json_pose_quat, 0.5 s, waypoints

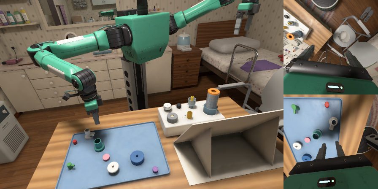R 361 -562 128, -1 1 -100, -94 33 1, 33. L 597 211 414, 0 0 -100, 0 100 0, 110. Base. Camera 927 -697 579, -69 49 -53, 62 78 -8
{"right": {"position": [0.361, -0.562, 0.128], "rotation": [0.000, 0.578, -0.816, -0.005], "gripper": 0.033}, "left": {"position": [0.597, 0.211, 0.414], "rotation": [0.001, 0.000, -1.000, 0.000], "gripper": 0.110}, "base": [0.000, 0.000, 0.000]}

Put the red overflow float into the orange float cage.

{"right": {"position": [0.310, -0.683, 0.061], "rotation": [0.001, 0.502, -0.865, 0.000]}, "left": {"rotation": [0.000, 0.000, -1.000, 0.000]}}
